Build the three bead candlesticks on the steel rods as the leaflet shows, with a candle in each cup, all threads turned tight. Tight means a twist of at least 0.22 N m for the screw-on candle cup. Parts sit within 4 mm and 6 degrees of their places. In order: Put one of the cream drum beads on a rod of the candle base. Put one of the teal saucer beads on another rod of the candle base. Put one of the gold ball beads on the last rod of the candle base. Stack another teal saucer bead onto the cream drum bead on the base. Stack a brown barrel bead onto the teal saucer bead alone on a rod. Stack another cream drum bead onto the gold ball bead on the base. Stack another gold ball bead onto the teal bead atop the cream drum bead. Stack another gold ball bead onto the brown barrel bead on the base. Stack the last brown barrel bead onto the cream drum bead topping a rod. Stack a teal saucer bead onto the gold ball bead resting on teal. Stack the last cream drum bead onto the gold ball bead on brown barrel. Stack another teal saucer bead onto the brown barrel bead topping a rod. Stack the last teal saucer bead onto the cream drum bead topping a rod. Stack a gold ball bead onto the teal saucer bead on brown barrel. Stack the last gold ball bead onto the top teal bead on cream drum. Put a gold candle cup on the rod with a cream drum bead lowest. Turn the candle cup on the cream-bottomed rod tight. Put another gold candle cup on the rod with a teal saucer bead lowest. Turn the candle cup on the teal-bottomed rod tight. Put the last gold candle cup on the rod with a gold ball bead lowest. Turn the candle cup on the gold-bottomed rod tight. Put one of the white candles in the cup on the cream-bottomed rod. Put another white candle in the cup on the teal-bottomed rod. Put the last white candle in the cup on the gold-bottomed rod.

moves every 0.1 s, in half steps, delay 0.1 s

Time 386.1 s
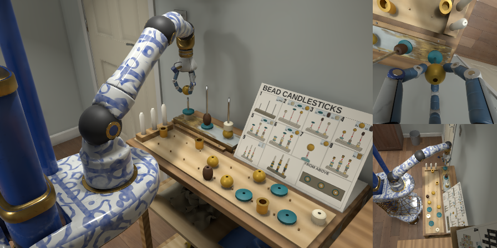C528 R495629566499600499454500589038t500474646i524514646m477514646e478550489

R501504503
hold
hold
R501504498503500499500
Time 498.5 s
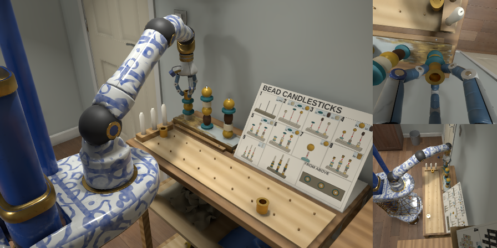C528 R496633567499600499479500598029t500477646i520511646m481511646e477551490

R500500500501558498500
R500500500501558498500
R500500500500558500500
R500500500500558500500t500511495i482495492m512490493
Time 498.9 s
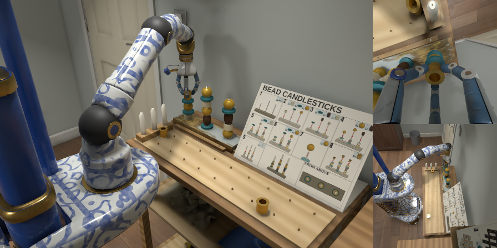C528 R496633567499600500521501598029t500477646i520510646m481512646e474550491

R500500500500558500500t500513494i480495491m514489492
R500498500500558500500t500514494i478494490m515487491
R500498500500558500500
R500500500500558500500i478495490m514486491
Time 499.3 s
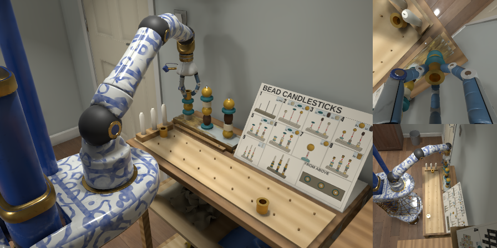C528 R495633567499600499558501581028t500478646i520509646m482513646e472550492

R500500500500558500500i478496490m514485491
R500498500500560500500
R500498500501552498500i477498490m513483491
R500500500501536498500
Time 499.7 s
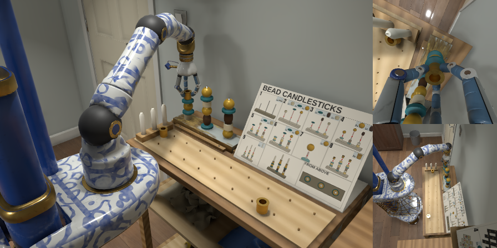C528 R495633567499600499585501552028t500478646i521508646m483515646e470549493

R500498500500524500500i476500490m511480491
R500500500500496500500
R501500498t501514494i477502491m511478490
hold
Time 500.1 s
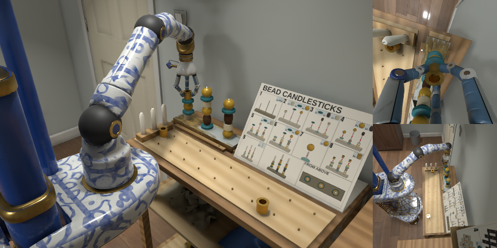C528 R495633567499600500587501549028t500478646i519508646m482515646e470549493

Rt501514494i478502491m512477490
hold
Rt500511496i485497494m512485493
R502498496t500504498i494500498m504494498
R502496496t500499500i501500500m500501500
R502496496t500499500i501501500m498500500
R502492496t500499500i501501500m498500500
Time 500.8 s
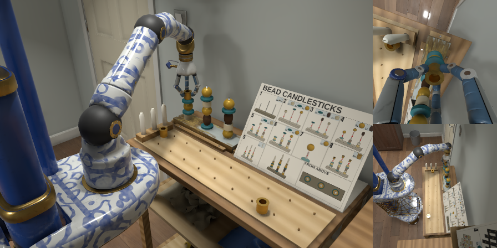C528 R495633567500600500587501549030t500476646i520509646m481516646e470549493

R501474498t500498500m497500500
R500456496i500501499m498501500
R494454480500494500500t500493500i505505499m494502500
R489464457500488500500t500494500i506506500m494501500
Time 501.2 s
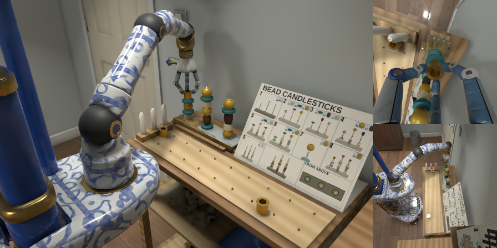C528 R496628567500600500587500549035t500474646i522510646m479516646e469547492

R486474430500482500500m495500500
R487482404499478502500
R494490389497474501500
R502498386497470501500
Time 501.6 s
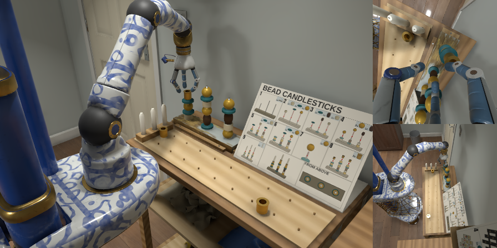C528 R493622553500600500581500559047t500468646i527516646m473517647e467535480

R508504387497468501500
R514508385497466501500
R520512386497466501500
R524514387497464501500
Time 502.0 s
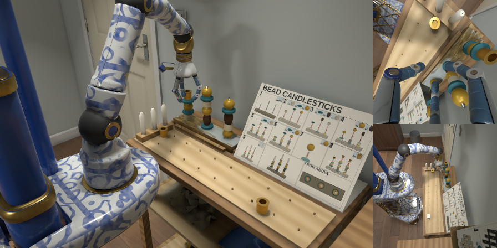C528 R495623530500600500565500576047t500468646i528516646m473516647e464524463

R529516390497462501500
R533516392497462501500
R537518392497462501500
R538520394499462502500
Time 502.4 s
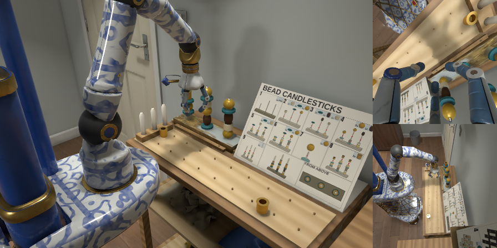C528 R500626507500600500543500590047t500468646i528516646m473516647e461518451

R542522396499462502500
R545522398498462499500
R547524398498460499500
R549524399498460499500
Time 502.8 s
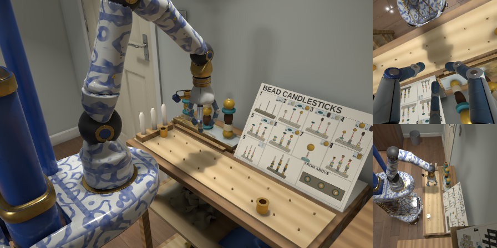C528 R509631485499600501517500599048t500468646i528516646m473516647e461517444

R550526402498462499500
R552526403498462499500
R556526403498462499500
R557528405498464499500
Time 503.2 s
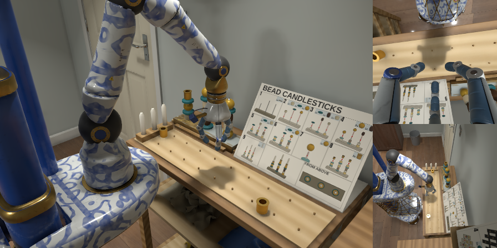C528 R521637462499600501485499599048t500468646i528516646m473516647e468519437

R559530406498466499500
R561530407498466499500
R564530410498468499500
R565532413499470497500
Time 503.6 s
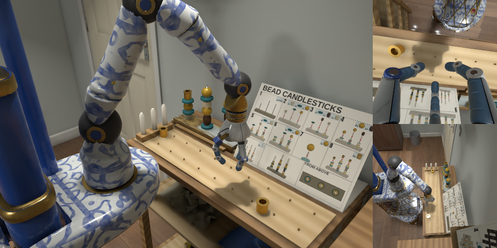C528 R534643442499600500461499592048t500468646i528516646m473516647e479523430

R564536415499472497500
R561536420498476499500
R548534440498482499500
R533528462499488497500
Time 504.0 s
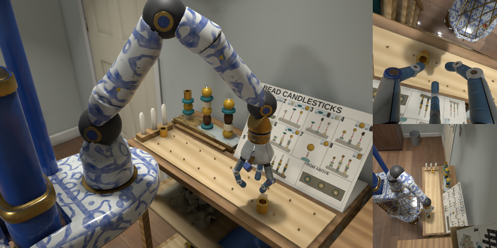C528 R545649427499600501446499584048t500468646i528516646m473516647e488529424

R517516483499494497500
hold
hold
R500498500500500500500
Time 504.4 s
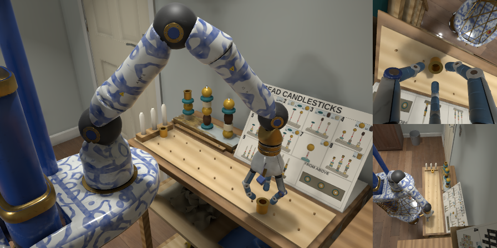C528 R550653422499600500441499581048t500468646i528516646m473516647e492533420

hold
hold
hold
hold
R499512502
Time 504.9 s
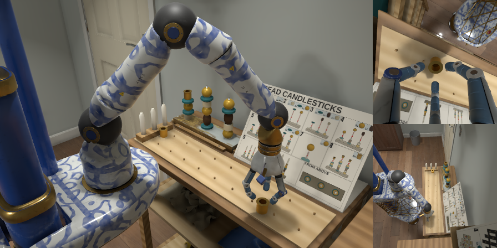C528 R550653422499600500441499581048t500468646i528516646m473516647e492533420

R498524504t500502500i498499500m502498500
R498534504i497498499m503498499
R499538502t500506499i493496498m507495498
R500534500t500500501i500499500m500499500
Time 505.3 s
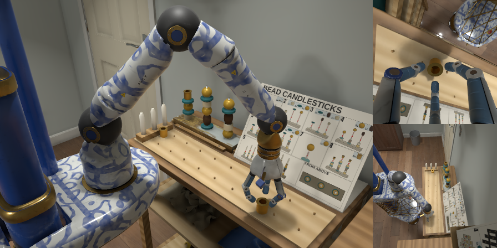C528 R549659423499600500441499581043t500470646i526515646m475515646e496536420

R500528500501500498500t500503499i497498499m504498499
R500516500t500499500i502501501m498501501
Ri501501501m498501501
hold
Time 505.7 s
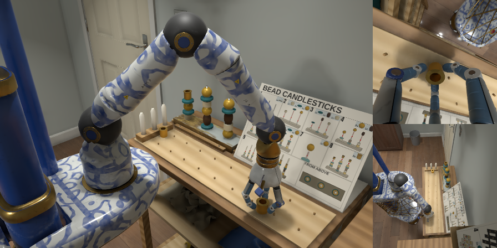C528 R549664423500600501441499581038t500472646i524514646m477513646e498538420

Rt500501501i499500501m501499501
Rt500503500i496498500m504498500
Rt500504500
Rt500505500i496497500m505497500
Rt500504500i496498500m505498500
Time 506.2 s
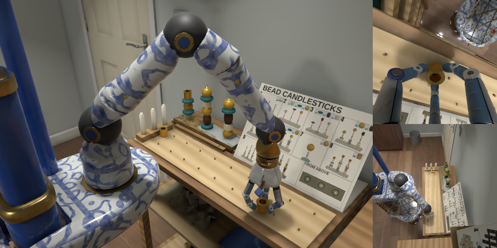C528 R549663423500600501441499581035t500474646i522513646m478513647e498538420

Rt500504500i501500500m500501500
Rt500501499i497498498m504498498
Rt500504498i492496497m508495496
Rt500507497i488493495m512492495
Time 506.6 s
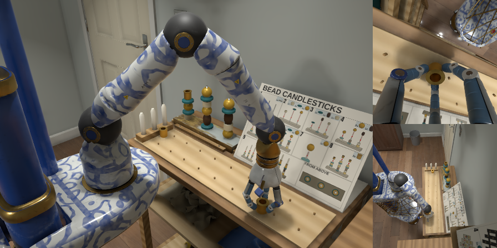C528 R549663423500600501441499581032t500477646i522512646m479512647e498538420

Rt500508497i488494495m512493495
R499496502t500507497i490495496m510495496
R498482504500498500500t500505498i492497497m508497497
R497466512500496500500
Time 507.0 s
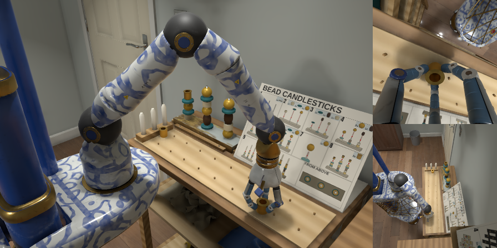C528 R549663423500600501441499581030t500477646i521511646m480511646e497538420

R488458534500488500500m508496497
R481458560500480500500
R476456579499470502500
R473452591499464502500t500507498i490496496m509495496
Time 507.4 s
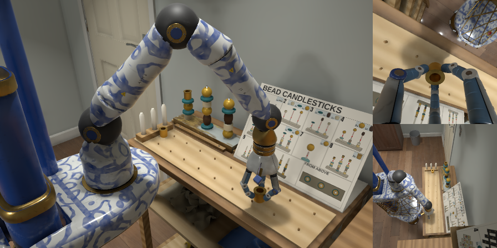C528 R546655432500600500433500574030t500477646i521511646m480511647e491531425

R472452593500462500500t500508497i489495495m511494495
R473456591502462501500
R475458588502462501500
R476460584501462503500
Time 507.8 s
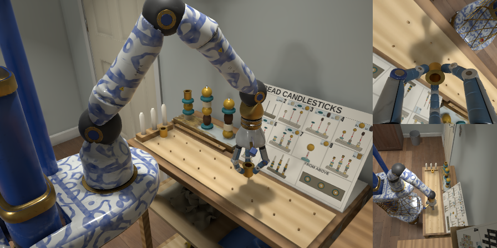C528 R541646448500600500417500556030t500478646i520511646m480511647e485527430

R475462581499462502500
R479464578500460500500
R480462577502460501500
R478462576502462501500
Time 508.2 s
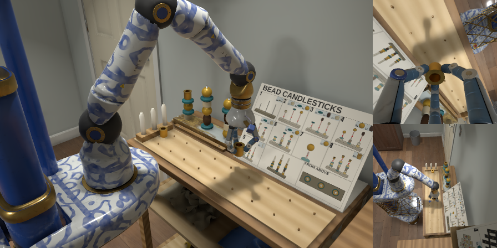C528 R536638465500600499405500530029t500478646i520511646m480511646e481524434

R478464576502462501500
R481464575500462500500
R481464575500462500500
R481464575500462500500
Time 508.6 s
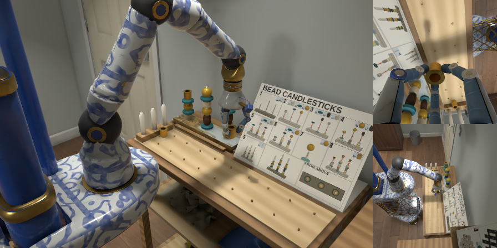C528 R532630481500600500400500503029t500478646i520511646m480511646e479523438

R481466575502460501500
R480466577501460503500
R479464578499462502500
R481464579500462500500
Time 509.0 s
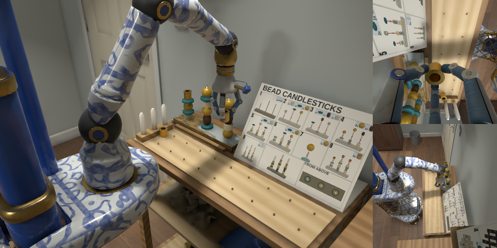C528 R528623497499600500403499474029t500478646i520511646m480511646e479524443

R480464581503462499500
R479462583502462501500
R477462587500462500500
R478462591500462500500
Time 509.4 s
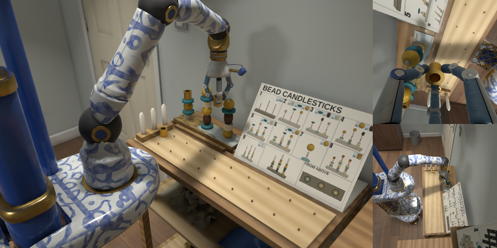C528 R523615514499600500414499449029t500478646i520511646m480511646e482527449

R477462597500462500500
R476464599502464501500i490495496m510493495
R478474589502470501500
R482482573503476499500
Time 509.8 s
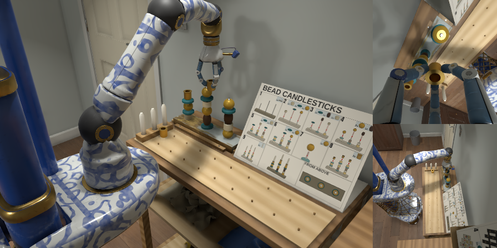C528 R518607534499600499431499427029t500478646i520511646m480511646e485534461

R490496546501484498500
R496504522501492498500
R498506508
hold
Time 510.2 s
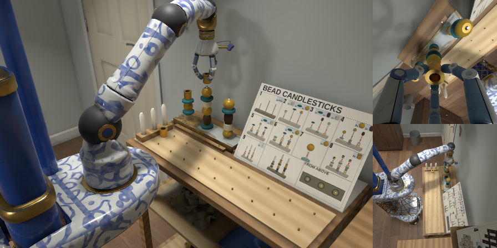C528 R516606545499600499441499419029t500478646i520511646m480511646e486539469

hold
hold
hold
R500504500
R500508500
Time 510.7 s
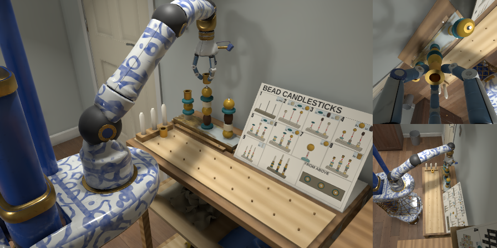C528 R516606545500600500441500419029t500478646i520511646m480511646e486539469

R500510500
R500510500
R500510500
R500510500
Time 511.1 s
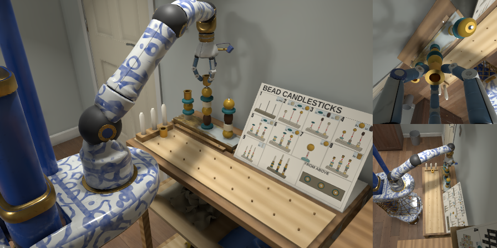C528 R516608545500600500441500419029t500478646i520511646m480511646e487539469

R500510500
R500510500
hold
R500498500
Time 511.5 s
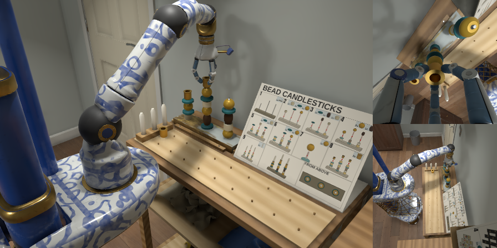C528 R516610545500600500441500419029t500478646i520512646m480511646e487540469

hold
hold
hold
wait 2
R503500499500544500500t500510496i488492495m513492494
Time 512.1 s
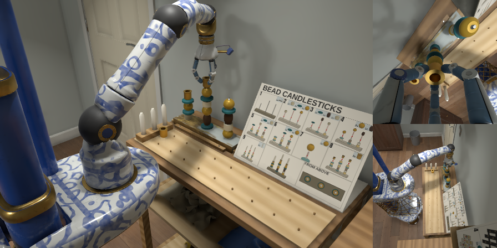C528 R516610545500600500441500419029t500478646i520512646m480511646e487540469

R503500499500590500500t500514494i484490492m518489491
R501500498500612500500i483490492
R501500498500614500500
R501500498500614500500
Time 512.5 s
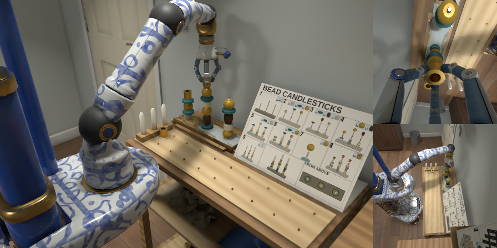C528 R516610545499600500403499478028t500478646i520510646m481511646e483538471

R501500498500614500500
R501500498500614500500
R501500498500612500500
R501500498500614500500
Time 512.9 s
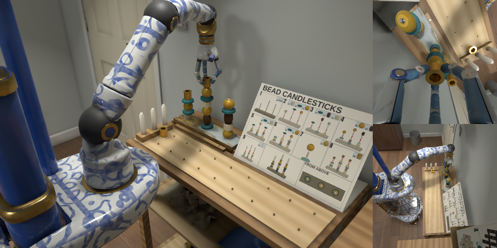C528 R516610545499600500417499556028t500478646i520511646m481512646e480536473

R499500497500614500500i482491491m517487490
R499500497500612500500
R499500497500612500500
R499500497500614500500
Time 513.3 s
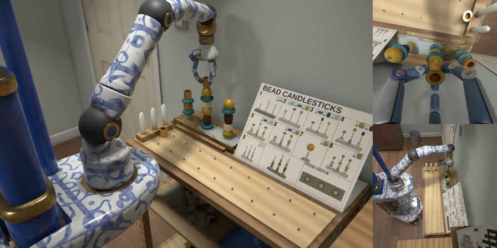C528 R516610545499600500474500597028t500478646i520511646m481511646e477536474

R499500497499614502500
R498500499499614502500
R498500499500612500500
R498500499500612500500
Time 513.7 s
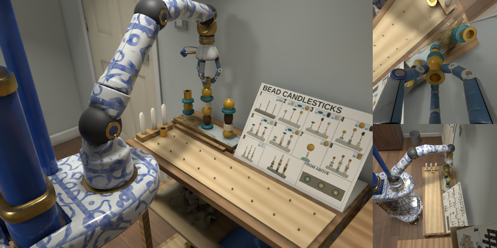C528 R515611545499600500561501579028t500478646i520511646m481511646e472535477

R498500499500612500500
R500500500500612500500
R498500499500614500500
R500500500500614500500
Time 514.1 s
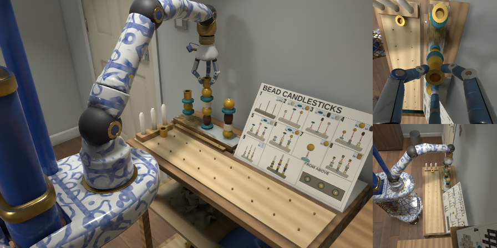C528 R515611545499600500600501509028t500478646i520511646m481511646e469535479

R500500500500612500500
R500500500500612500500
R500500500500614500500
R500500500498614499500
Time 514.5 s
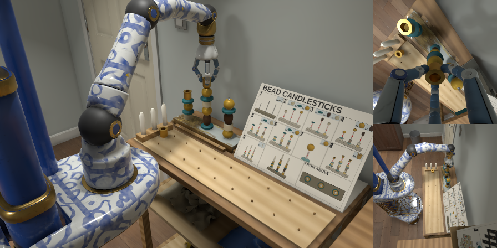C528 R516611545499600501575501434028t500478646i520511646m481511646e466535482

R500500500498612499500
R502500501500612500500t500514493i481492491m516487491
R502500501500614500500t500511495i486494494m513490494
R500500500500614500500t500504498i495498498m505497498
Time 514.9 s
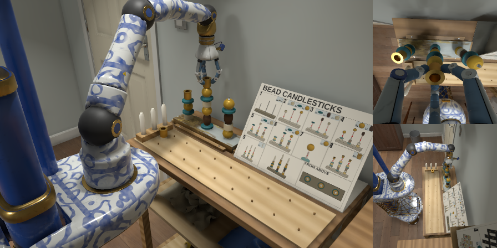C528 R516611545499600500514500401028t500478646i520511646m480511646e464536484

R500500500500598500500t500499500i501500500m500501500
R501500498500522500500t500499500i501500500m499501500
R501500498498440499500t500498500i501501500
R500500500500396500500t500498500i502501500m498501500
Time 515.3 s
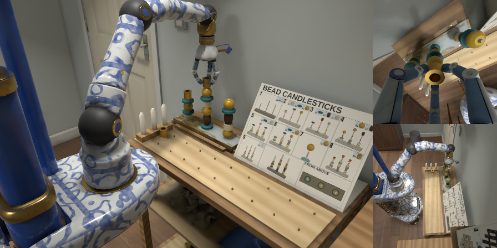C528 R516611545499600500474500403032t500476646i521512646m479512647e461537486

R500500500500386500500t500498500m499501499
R500500500500386500500t500499500
R501500498500386500500t500499500i501501500m498501500
R500500500500386500500t500499500i501501500
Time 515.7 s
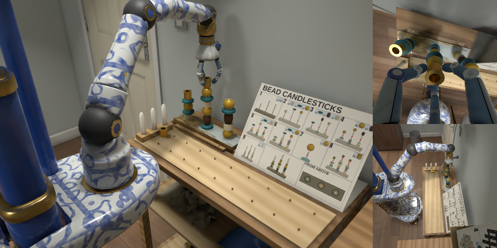C528 R516611545499600500552500415036t500474646i523513646m477513646e464536483

R500498500500388500500
R500500500500388500500t500499500
R500500500499386502500
R498500499499386502500
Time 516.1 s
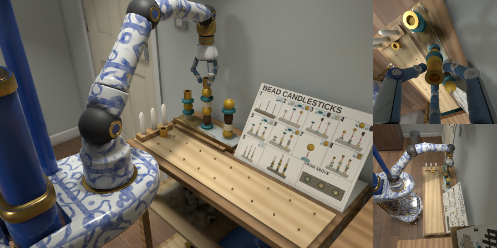C528 R516611545500600500598500480038t500473646i524513646m476513646e467535481

R500500500500388500500
R501500498500388500500
R501500498500386500500
R500500500499386502500
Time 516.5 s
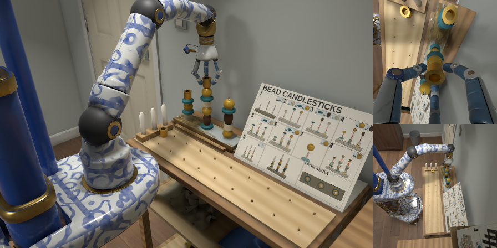C528 R516611545500600500582501557039t500473646i524513646m476513646e471535478

R500498500499386502500
R500498500500388500500
R500500500500388500500
R500500500500388500500
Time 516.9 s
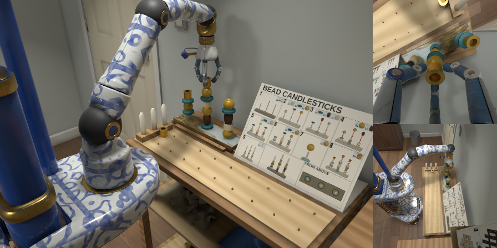C528 R516611545500600500504500600039t500473646i524513646m476513646e475535475

R500500500499386502500
R500500500500386500500
R500500500500388500500
R500498500500388500500
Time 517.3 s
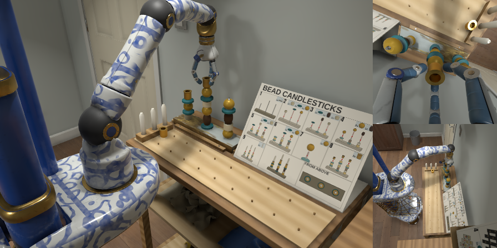C528 R516611545499600500430500571039t500473646i524513646m476513646e479536473

R500498500500386500500
R500500500500386500500
R500500500500388500500
R500500500500388500500
